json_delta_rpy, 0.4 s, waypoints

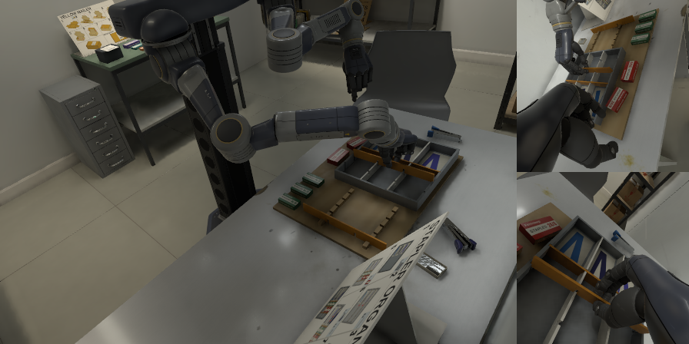R 575 39 804, 2 7 -100, 0 100 7, 0, tips 15 39 123, 24 54 125, 6 54 125, -11 43 56, -22 41 51. L 359 201 881, 0 0 -100, -70 71 0, 24, tips 15 -20 124, 15 -75 126, 6 -43 75, -10 -40 66, -21 -39 60. Base. Camera 894 -675 1397, -61 50 -61, 72 68 -16

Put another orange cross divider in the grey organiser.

{"right": {"position": {"x": 0.0, "y": 0.5, "z": -10.5}, "rotation": {"roll": -0.8, "pitch": 0.5, "yaw": 0.0}, "thumb": {"thumb_x": 0.8, "thumb_y": 9.1, "thumb_z": -3.0}, "index": {"index_x": -1.0, "index_y": -4.5, "index_z": -1.7}, "middle": {"middle_x": -0.4, "middle_y": -4.8, "middle_z": -2.3}, "ring": {"ring_x": -0.2, "ring_y": 0.3, "ring_z": -0.2}, "little": {"little_x": 0.4, "little_y": 0.0, "little_z": 0.0}}, "left": {"position": {"x": 0.1, "y": 0.1, "z": 0.0}, "thumb": {"thumb_x": 0.1, "thumb_y": 0.1, "thumb_z": 0.0}, "index": {"index_x": -0.7, "index_y": 0.2, "index_z": -0.8}, "middle": {"middle_x": -0.1, "middle_y": 0.5, "middle_z": -0.4}, "ring": {"ring_x": 0.0, "ring_y": 0.0, "ring_z": 0.2}, "little": {"little_x": -0.3, "little_y": 0.4, "little_z": 0.3}}, "base": {"forward": 0.0, "left": 0.1, "turn_left": 0.0}}
